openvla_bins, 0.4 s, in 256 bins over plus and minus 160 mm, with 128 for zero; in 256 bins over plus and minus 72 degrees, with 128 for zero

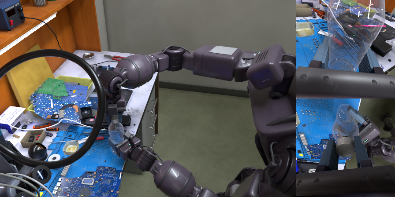R -134 77 1035, 1 79 61, 99 -8 9, 32. L -135 170 1110, -73 -41 54, 68 -44 58, 52. Camera 883, -1 -80 -60

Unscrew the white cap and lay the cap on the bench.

128 128 128 127 81 91 0 128 128 128 128 128 128 127
